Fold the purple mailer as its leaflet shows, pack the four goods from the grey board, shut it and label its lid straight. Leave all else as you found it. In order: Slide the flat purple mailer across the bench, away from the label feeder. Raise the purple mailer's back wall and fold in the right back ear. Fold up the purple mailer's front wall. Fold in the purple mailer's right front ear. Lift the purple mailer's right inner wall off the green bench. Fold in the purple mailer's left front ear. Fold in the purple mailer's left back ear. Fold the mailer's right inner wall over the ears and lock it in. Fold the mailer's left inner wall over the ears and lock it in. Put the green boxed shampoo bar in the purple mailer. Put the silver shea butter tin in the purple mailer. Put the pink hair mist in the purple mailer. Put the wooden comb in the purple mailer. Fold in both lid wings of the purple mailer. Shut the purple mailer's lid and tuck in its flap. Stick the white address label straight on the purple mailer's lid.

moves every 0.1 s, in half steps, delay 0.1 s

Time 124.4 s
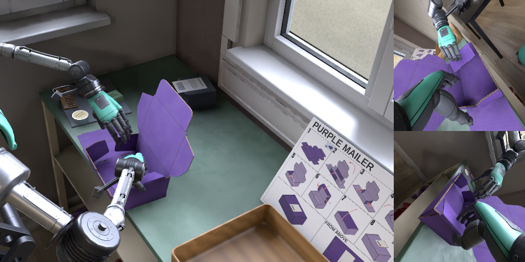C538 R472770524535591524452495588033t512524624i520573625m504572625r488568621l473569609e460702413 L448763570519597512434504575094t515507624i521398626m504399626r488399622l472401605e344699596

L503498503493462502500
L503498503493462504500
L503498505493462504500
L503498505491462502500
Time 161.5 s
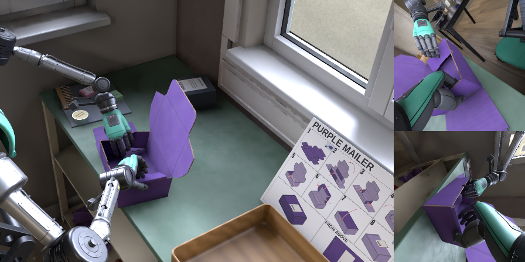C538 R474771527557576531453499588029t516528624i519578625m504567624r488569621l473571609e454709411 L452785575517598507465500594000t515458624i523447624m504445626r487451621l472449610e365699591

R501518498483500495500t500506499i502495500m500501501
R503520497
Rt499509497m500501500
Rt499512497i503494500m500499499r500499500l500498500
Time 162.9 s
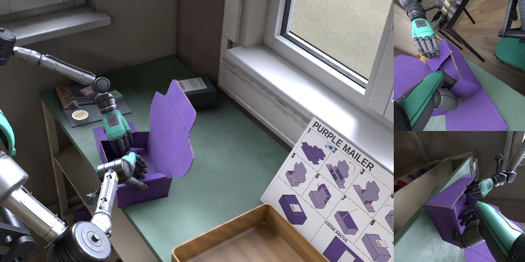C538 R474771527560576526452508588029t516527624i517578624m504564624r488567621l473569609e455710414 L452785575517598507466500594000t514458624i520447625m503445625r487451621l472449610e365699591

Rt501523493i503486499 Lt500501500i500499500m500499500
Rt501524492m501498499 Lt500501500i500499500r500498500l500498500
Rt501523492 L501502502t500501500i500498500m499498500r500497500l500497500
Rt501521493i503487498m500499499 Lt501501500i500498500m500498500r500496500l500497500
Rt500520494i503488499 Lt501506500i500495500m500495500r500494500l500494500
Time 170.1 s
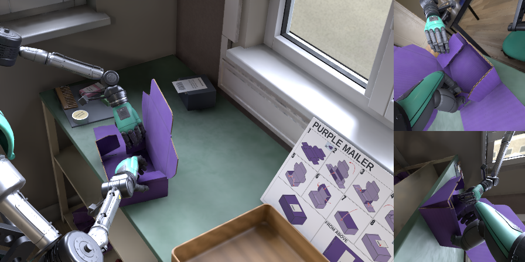C538 R474772527553573543453484587036t515520624i521572625m504572625r488573621l472574609e452710408 L462779578522597508463501593000t516461624i521449626m502451624r488452620l473451608e370698589

R510548501479502494500i501497500
R511540497i502496500r500499500l500499500
Rt501508499i502494500m500499500r500495500l500496500
Rt502510498i502493499 Lt503463479i497526486
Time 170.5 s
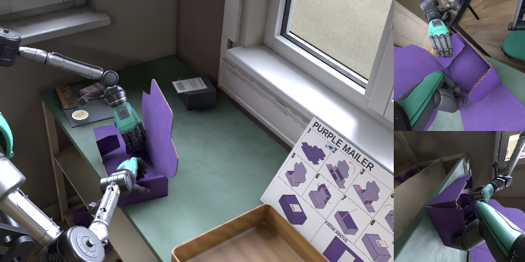C538 R474775529556574536452493588040t514519625i518577625m504572625r488573621l472574609e452712413 L462779578522597508463501593000t516461624i521449626m502451624r488452621l473451608e370698589

Rl500497500
L501518504499502502500t502465481i498523488m503509495r500501500
Rt502508499i503491500 L499514512502504494500t501472487i498519491m503507497r500499500l500499501e491500504
R510530494 L496510522502504484500t499480491i499515493m502505498e474502512
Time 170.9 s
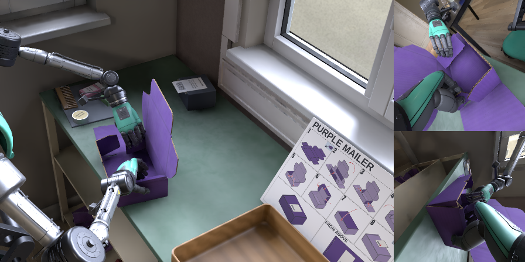C538 R474776529556574536452493588039t514521624i518579625m504571625r488568621l472570609e452712413 L462779578523597508464501593000t516461624i521449626m503451624r488452621l473451608e370699589

L493512525503504474500t499484494i499513495m500502500
L492512523504504468500t498487495i498511495r500501500
L491512518507502465500t498488496i498510496r500502499l501502499
L494514513508500463500t499489497i500507497l503504498
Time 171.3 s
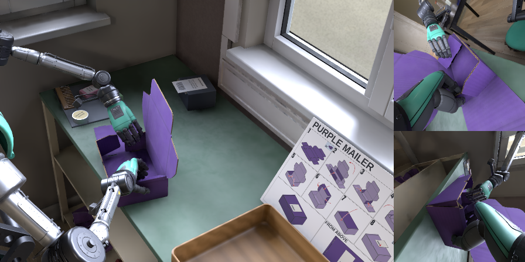C538 R474776529556574536452493588039t513521624i518579625m503572625r488568621l472570609e452712413 L460780581539592509468504595000t515463624i521450625m504449626r487447622l471447610e362700592

L496516507510500463500t500490497i501504498m500503498r501505498
L499518504513498466500t501490497i500503499r501505498l504505498
L501520498517494469500t501490497l503503499
L502520494516492471500l503501499
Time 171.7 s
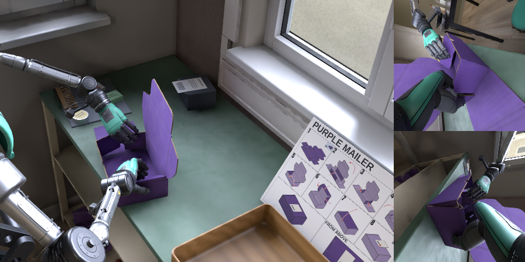C538 R474776529556574536452493588039t513521624i518579625m503572625r488568621l472570609e452712413 L460780582560578516469505595000t513464624i521452625m504448626r487446623l472448609e352705591

L502520494515494473500t502492498l501500500
L503520495513496476500t503492498l500499500
L505518497t504492498l499498500
L504516501501498496500l499499500
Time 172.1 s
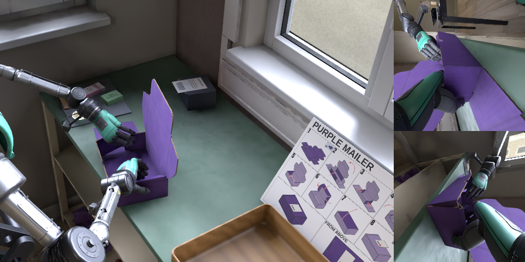C538 R474776529556574536452493588039t513521624i518579625m503572625r488568621l472570609e452712413 L460781581573563526466500594000t512464624i521451625m504449626r487448622l474449609e344711588

Lt505492498l499499500
L503512503500500500500
Lm500502499
hold
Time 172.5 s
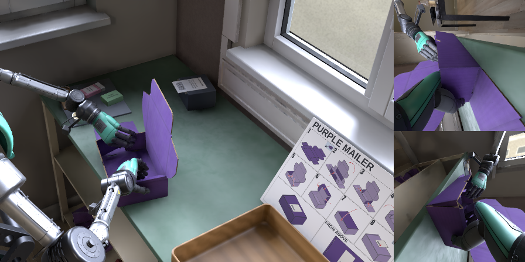C538 R474776529556574536452493588039t513521624i518579625m503572625r488568621l472570609e452712413 L460782581574561527465500594000t512464624i521451625m504449626r487448622l473447609e343712587

L504514501
L506516502t505492498i500503499
L506520502t505493498
L506522502
L503522503m500501500r501502499
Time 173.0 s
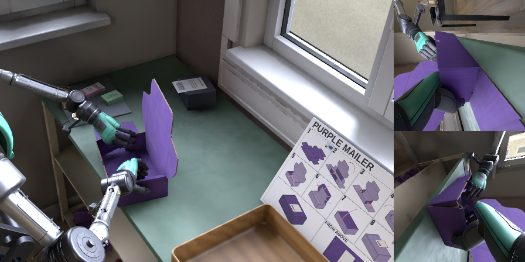C538 R474776529556574536452493588039t513521624i518579625m503572625r488568621l472570609e452712413 L460782580575561527465500594000t513464624i521451625m504449625r487448622l472447609e344713587

L503522503t505493499
hold
Lr500501499
Lt503493498m500502499
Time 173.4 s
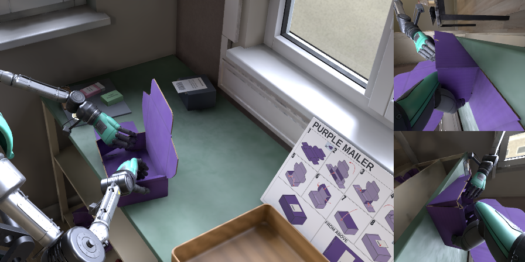C538 R474776529556574536452493588039t513521624i518579625m503572625r488568621l472570609e452712413 L460783580574561527465500594000t513465625i521451625m504449626r488449622l472447609e344713587

R509528496
R505516497496502501500 L505520503499500502500
R501502498501502504500 L507522504499500504500e513500499
R501492498511500507500 L507522504498500506500
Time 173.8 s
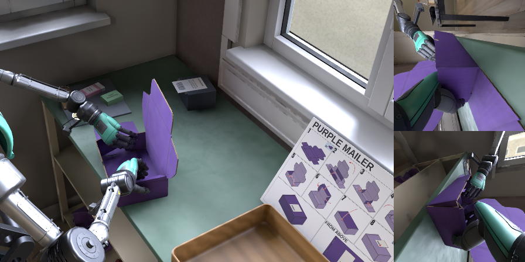C538 R474775529556574537453492588038t514522624i518579625m504571625r488568621l472570609e452712412 L460783580573562527465500594000t512465624i521451625m504449625r487449621l472447609e344713587

R501484498515500506500 L509522505498500506500r500500501
R502482499515500506500t500509498 L505522503498500506500
R502484499511500505500t500509498i500491499m500499500 L505522503497502505500
R502492501t500510498m501498500l500499500 L504522501497502505500r500502499
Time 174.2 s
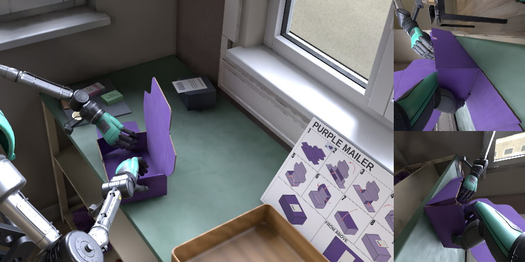C538 R474772528552573544453481586035t515524624i521576626m504571625r488568621l472570609e452711409 L461784581570566527465500594000t512465624i521451625m504450625r487448622l472447609e347711588

Rt501508499r500499500 L504520499497500505500
Rt501502500i500496499m501500500 L502518499499500504500
Rm500501500l500499500 L502518501499500502500
Lr500499500
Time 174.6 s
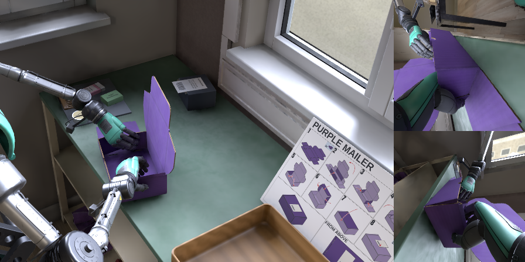C538 R474771528552573545454480586032t515525624i521573625m505570625r488567621l472569609e452710408 L462785581568568525465500594000t512465624i521452625m504450625r487449621l472447609e349710589

Rt501502500
Ri500497500 L501516498
Rt501501500
Ri500498500
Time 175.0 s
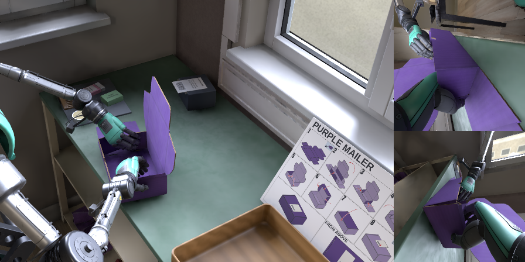C538 R474771528552573545454480586034t516523624i521574625m504570625r488567621l472568609e452710408 L462785581568569525465500594000t512465624i521452625m504450625r487448621l472447609e350710588

hold
Rt500501500
hold
hold
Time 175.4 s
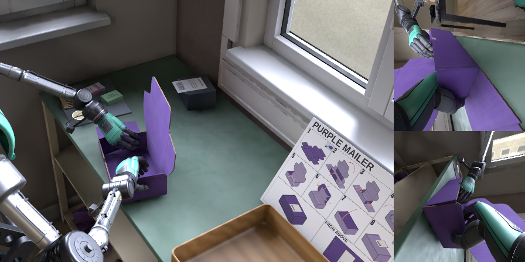C538 R474771528552573545453480586035t516522625i521574626m504570625r488567621l472568609e452710408 L462785581568569525465500594000t512465624i521452625m504450625r487448621l472447609e350710588

hold
R503512503493506496500
R504524501486512492500t500506499i500497500
R504528499482516489500t499512497i500495499m500498499
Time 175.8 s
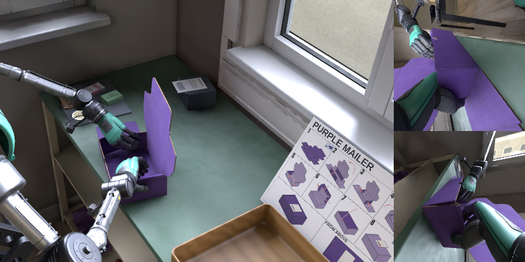C538 R474773528554573542455483588035t516521625i521573625m504570625r488567621l472568609e451712409 L462785581568569525465500594000t512465624i521452625m504450625r487448621l472447609e350710588

R506526500484518490500t500517496i500493499m500497499
R506526500484518490500t501515496i500492498m500497499
R508524500486514490500t503514496i500492498m500497499
R508522500491510494500t505514496i500492498 Lt503492498
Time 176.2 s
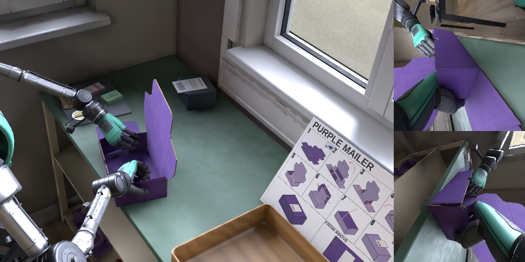C538 R475777527564572527465496594020t513532622i521567624m504567624r488567621l472568609e443721411 L462785581568569525465500594000t512465624i521452625m504450625r487448622l472447609e350710588

R508520500495506495500t506515496i500493499m500497500
R507518498t506517495i500493499m500497500
R509518498t506518493i499491498m500497499
R509518498t507516494
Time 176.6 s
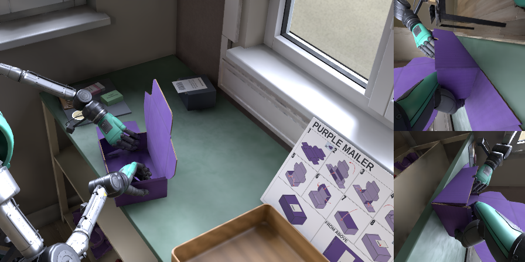C538 R476778526567570523469500595012t513537621i521565624m504564624r488567621l472568609e440723413 L462785581568569525465500594000t512465624i521452625m504450625r487448622l472447609e350710588

R510516501t508519493i499487497m500495499r500495500l500496500
R510514501t508517494m500494499
R510512501t508518493i500486496m500494499l500496500
Rt509519493i500486496m500494498r500497500l500497500
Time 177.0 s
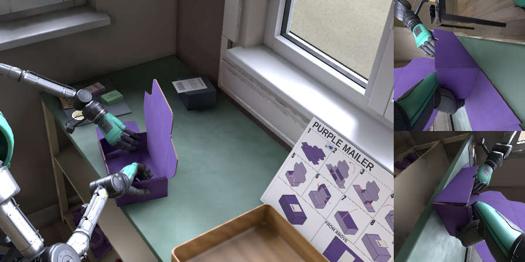C538 R476779526567570523468499595009t512539621i520563624m504562624r488562621l472565609e440723412 L462785581568569525465500594000t512465624i521452625m504450625r487448622l472447609e350710588

R508510500m500494498
Rm500494498l500498500
Rt509520492i500485495m500493497r500498500l500498500
Rm500492497r500496499
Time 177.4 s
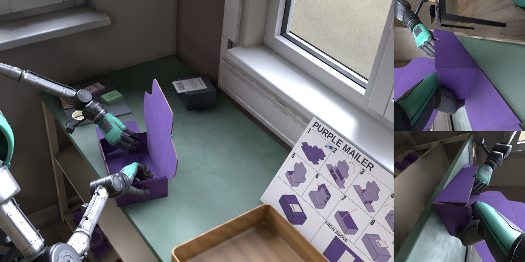C538 R476778526567571523468500595008t512539621i520563624m504562624r488561621l472562609e440723412 L462785581568569526465500594000t512465624i521452625m504450625r487448622l472447609e350710588

hold
hold
R506508500
R504506501 L501516502
R504502501t510520492i499485495r500496499 L505516503
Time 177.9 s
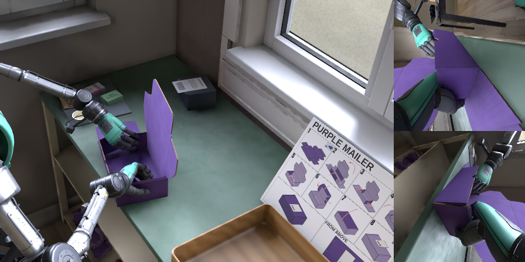C538 R476778526567571523468500595008t513539621i521562624m504561624r488560621l473561609e440723412 L462785581568569525465500594000t512465624i521452625m504450625r487448622l472447609e350710588

R501500502 L507516504501502496500
R501500502i499484495m501491497l500499500
R501500502
Rt510522491i499484494m500491496r501496498l500498500
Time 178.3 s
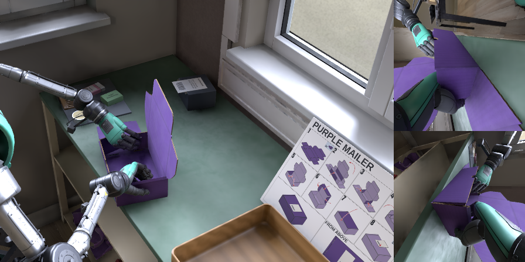C538 R476778526567571522468500595008t514538622i521562625m504561624r487559622l473560609e440723412 L463785581568569525465500594000t512465624i521452625m504450625r487448622l472447609e350710588

L503518503501500496500
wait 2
Ri500484494m501490495
R503504503t510520492m501491496r500497499
R505512503t509518493i500486495
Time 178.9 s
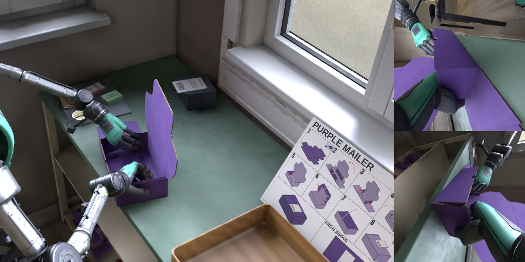C538 R476778526567571522468500595008t514538622i520562625m504561624r488559621l473559609e440723412 L463785582568569526465500594000t512465624i521452625m504450625r487448622l472447609e350710588

R508520502t509516494m500492496
R510528503t509515495i499488496r500498499
R514536504m500493497
R515542504t504517494i500491497m500496499r500499500
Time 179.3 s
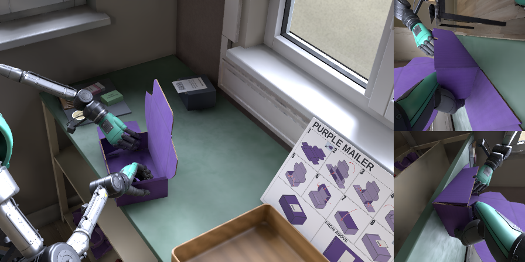C538 R476779527567570523468499595006t514537623i520558623m504557623r488558621l473559609e440724413 L463785582568568526465500594000t512465624i521452625m504450625r487448622l472447609e351710588

R516544502t503517494
R512538501i501495499m500499501
Rt505516495r500499500
Rt505515495
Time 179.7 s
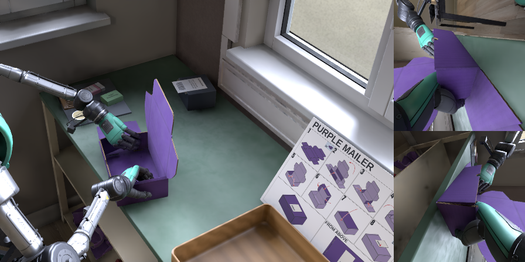C538 R477782527567570523469499595004t511537622i520556623m504557624r488558621l473559609e439724414 L463785582568568526465500594000t512465624i521452625m504450625r487448622l472447609e351710588

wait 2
R510532503t506514496i500496499
R510538503t505512496i500497499m500499500
Rt505511497
Ri500499500m501500500
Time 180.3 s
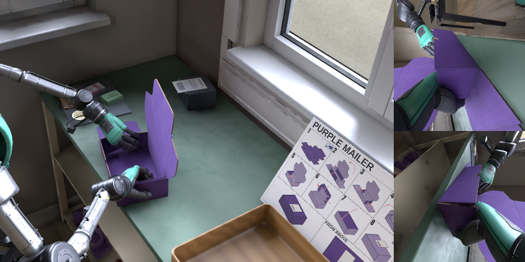C538 R477782527567571523469499595005t511537623i521556624m504557624r488557621l473559609e439724415 L463785582568568526465500594000t512465624i521452625m504450625r487448622l472447609e351711588

Rt506511497
Rt506511497
Rt506510497
hold
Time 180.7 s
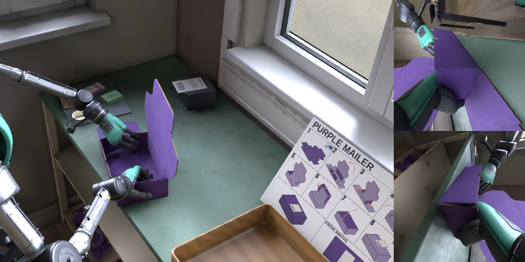C538 R477783527566572522469499595006t510536623i521556624m505557624r488557621l473559609e440724415 L463785582568568526465500594000t512465624i521452625m504450625r487448622l472447609e351711588

Rm499501500
R506522500t506510498 L502520501
R504512499 L504522501
R504504499 L504524501
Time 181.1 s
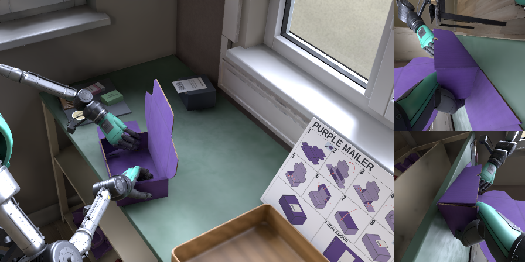C538 R477783527566572522469500595006t510536623i521556624m504558624r488557621l473559609e440724415 L463785582568568526465500594000t512465624i521452625m504450625r487448622l472447609e351711588

R504498499i500499499 L505526503502502494500
R504498501t504510497i500497499m500498500l500498500 L505526503
Ri500495499r500498499 L507524504502502492500
L507524504503502490500
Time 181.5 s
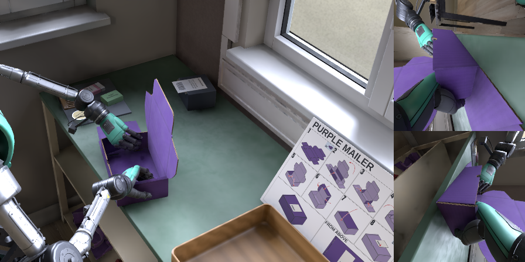C538 R477782527567571521469501595006t513537623i521558624m504559624r488558621l473558609e440724414 L463786582568569526465500594000t512465624i521452625m504450625r487448621l472447609e351711588

Rt502508498 L509522505503502488500
Rt502509497
hold
Rt501510497i499495498m500497499
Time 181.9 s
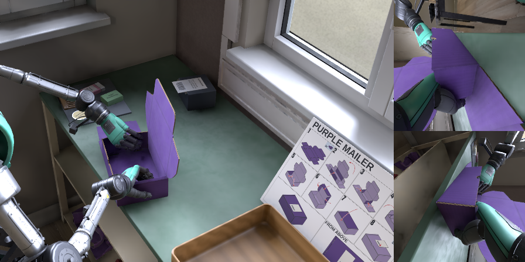C538 R477781527567571522469500595005t512537623i521557625m504558625r487558621l472557609e440724414 L464786582568568526465500594000t513466624i521452625m504450625r487448621l473447609e352711587

hold
Rt501511497i499494498l501499500
R504512501
R506520502t501512496m501496499
R506528502i500494498
R508534500500498500500
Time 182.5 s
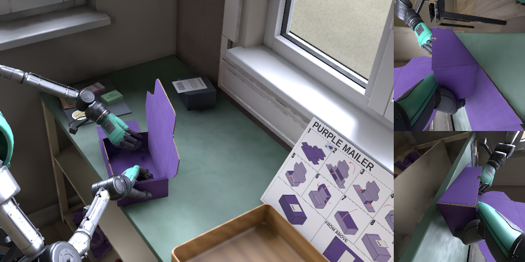C538 R477782527567571522469500595005t511537624i520556624m504557625r487557621l473557609e440724414 L464786582569568526465500594000t513466624i521452625m504450625r487448621l472447609e352711587

R508536500t505514496i500496499m500498499r501500500l500499500
hold
hold
hold
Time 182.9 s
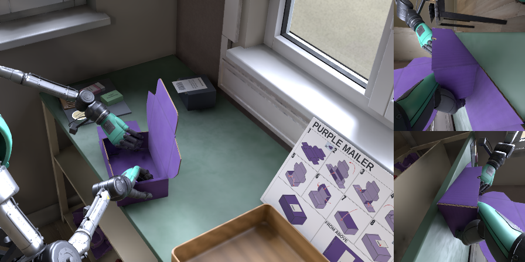C538 R477783527566572522469499595005t510536624i521555624m504556624r488557621l473556609e440724415 L464786582569567526465500594000t513466624i521452625m504450625r487448622l472447609e352712586

Rr499500500
R509532498
R509536498
R509540498
R509542498
R511542499
R511542499
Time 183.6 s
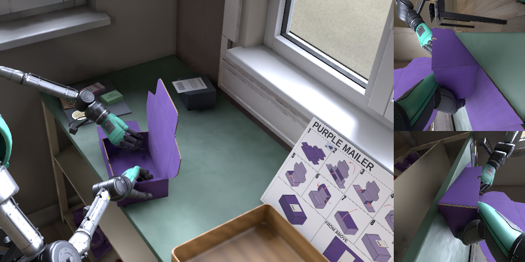C538 R477783527566572522469499595005t509535624i521555624m504556624r487557621l473556609e440724415 L464786582569567526465500594000t513466624i521452625m504450625r487448622l472447609e352712586

Rl500499500
hold
hold
hold
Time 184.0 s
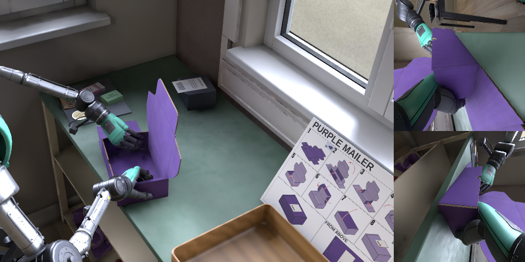C538 R477783527565573522469499595005t509535624i521555624m504556624r487557621l473556609e440724415 L464786582569567526465500594000t513466624i521452625m504450625r487448622l472447609e352712586

hold
hold
hold
hold
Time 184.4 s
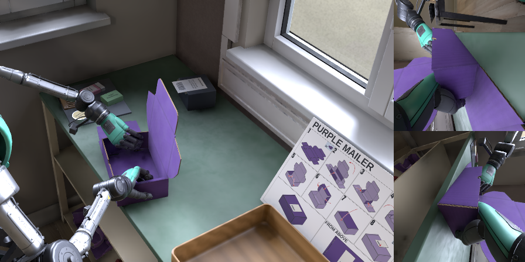C538 R477783527565573522469499595005t509535624i521555624m504556624r487557621l473555610e440724415 L464786582569567526465500594000t513466624i521452625m504450625r487448622l472447609e352712586

R509528498t504508498i500498499m500499500
R509516498t500501500i500499500m500499500
R511504499t500499500i500501500m500501500r500501500l500501500
R511494497t500498500i500501500m500502500r500502500l500502500
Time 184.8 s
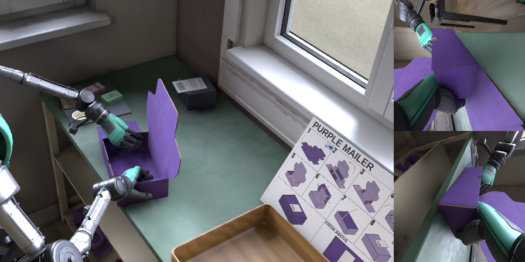C538 R477783527565573521469500595006t508535624i521556624m504556624r487557621l473556610e440724415 L464786582569568526465500594000t513466624i521452625m504450625r487448622l472447609e352712587

R513486499t500498500i500502500m500502500r500503500l500503500
R515484500t500497500i500502500m500502500r500503500l499503500
R512490501t502495500i500506500m500506500r500506500l500506500
Rt504496500i500507500m500507500l499507500
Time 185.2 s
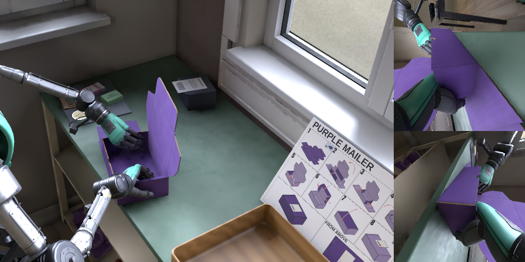C538 R478780527566571522468500595012t509532624i521559625m504559625r487560621l473559610e441723414 L464786582569568526465500594000t513466624i521452625m504450625r487448621l472447609e352712587

Rt505497501i500507500m500507500r500504501l500510499
Ri500503500m500502500l500505499
Rt502500500i500500501
Rt501500500i500498500
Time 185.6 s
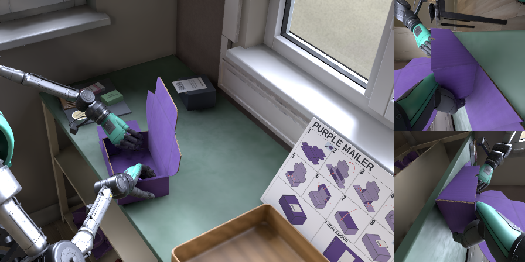C538 R479780526567571522468500595023t514528624i521566626m504566625r487566622l473569609e441723414 L465786582569568526465500594000t513466624i521452625m504450625r487448621l472447609e352712587

Rt501500500i500499500 L502522499
hold
hold
R505504503
hold
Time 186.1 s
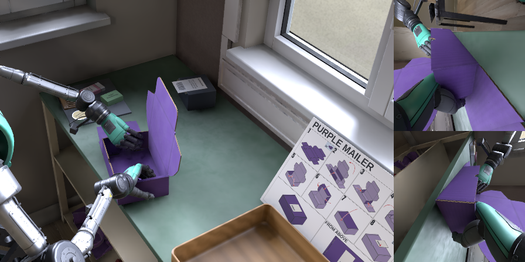C538 R479780526567571523468500595023t515528625i521565625m504566625r487566622l473569609e441723414 L465786582569568526465500594000t513466624i521452625m504450625r487448621l472447609e352712587

hold
hold
Rt500506500i500495500m500496501r500494500l499496500 L500512500t501496499i500501500
L499502498t500501500i500501500m500501500
R501506504t500506500i500495500m500495500r500494500l500496500 L499502498i500499500m500499500r500499500l500499500
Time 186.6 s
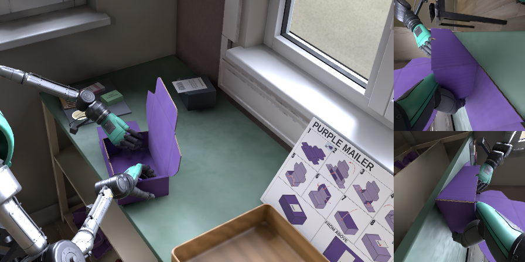C538 R479780527567571523468500595018t515531625i521563625m504564626r487563622l472566609e442723414 L464786582569568526465500594000t513466625i521452625m504450625r487448622l472447609e351711587

R499506504t500505500i500495500m500494500r500499500l500496500 L499498496500502494500t500501500i500498501m500498500r500498500l500498500
R499508502500498500500t500505500i500495500m500494500l500496500 L498476485497504505500t500501500i500497501m500497500r500497500l500497500
R500510500t500505500i500494500m500495500l500496500 L497452474493506517500t500502500i500497501m500497500r500496500l500496500e512446534
Rt501507498i500497499m500499499r500498499l500493500 L491432479491504525500t500508499i500487500m500489500r500491500l500492500e511426544
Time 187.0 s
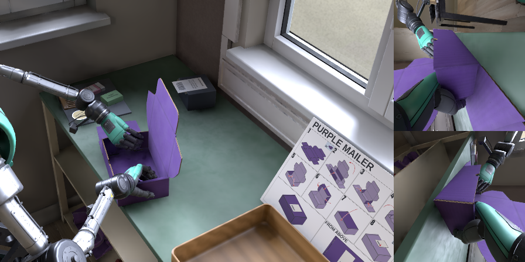C538 R479781527567571523468500595008t515535625i521558626m504558626r487560622l472562609e441723414 L464784581568569525466500594004t514468625i521450626m504448625r487446621l473445609e351710588

Rt503519493i500492497m500497498r501497499 L482432489490502528500t501512499i500482500m500486500r500488500l500487500e508426539
Rt505529486i499487494m500494496r501496498 L478440496490500530500t501509500i500482501m500486501r500488500e507438529
R497504497500498500500t505530485i499485493m500492496r500497499l501499500 L479446503488500530500t501503500i500491499l500491500e507450520
R490504485500486500500t505530485i499483493m501491496l501498500 L478454506488500530500t501498500i500497499e508458515
